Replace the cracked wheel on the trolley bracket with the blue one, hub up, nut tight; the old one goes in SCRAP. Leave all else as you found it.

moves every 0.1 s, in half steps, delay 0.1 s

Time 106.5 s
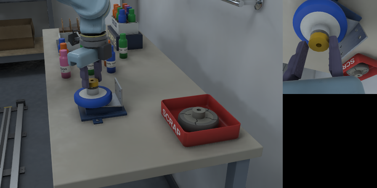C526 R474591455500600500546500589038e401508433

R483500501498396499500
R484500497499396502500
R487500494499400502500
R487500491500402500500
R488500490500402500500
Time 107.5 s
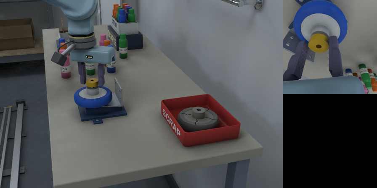C526 R468591452500600500401500516038e396507428

R503500484500404500500
R506500487500404500500
R508500488500406500500e509504484
R508500494500434500500
R508500499500472500462
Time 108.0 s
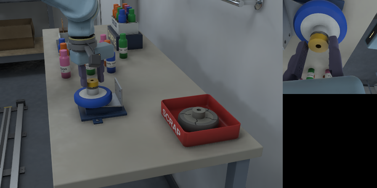C526 R469591448500600500427500432038e397507425

hold
hold
hold
hold
hold
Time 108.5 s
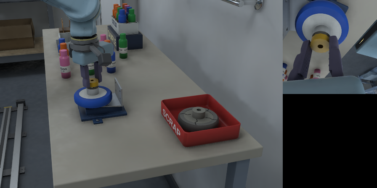C526 R470591448500600500436500424030e398507425

hold
hold
R496500505500540500500
R492500509500580500500
R494500510500594500500
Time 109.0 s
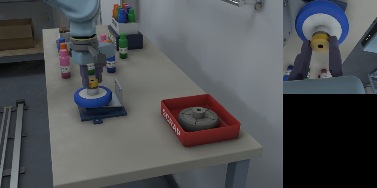C526 R469591449500600500421500439030e398507425

R495500512500596500500
R498500512500594500500
R500500513501594498500
R502500513501596498500
R505500512500596500500
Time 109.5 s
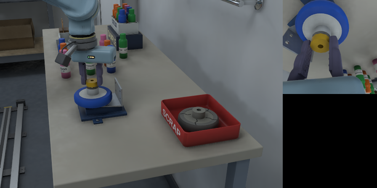C526 R468591452500600500403500525030e397507428

R509500511500594500500
R511500509501598498500
R512500508501598498500
R513500506500598500500
R516500503500598500500
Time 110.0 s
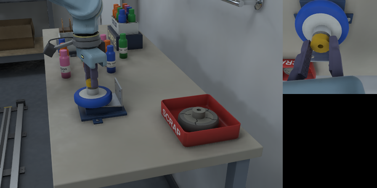C526 R470591454500600500461500592030e399508430

R516500500501600498500
R515500497500600497500
R515500495500604500500
R515500492501604498500
R513500488500604497500
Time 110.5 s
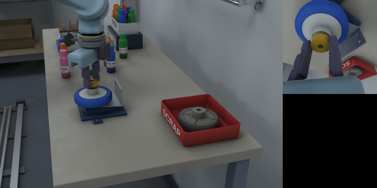C526 R474591454499600500553500584030e401508433

R512500486500604500500
R509500484500606500500
R506500484500604500500
R501500483500606500500
R499500483500602500500
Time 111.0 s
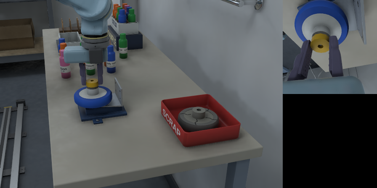C526 R476591451500600500600500502030e402509435

R496500483500604500500
R493500484500606500500
R490500487500602500500
R489500488500600500500
R491500492500576500500
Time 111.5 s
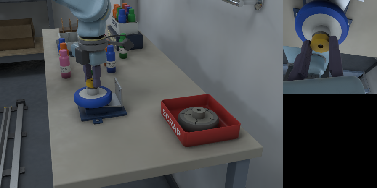C526 R474591448500600500557500418030e400508437

R494500495500538500500
hold
hold
R500500494498498499510
R502500491498492499508
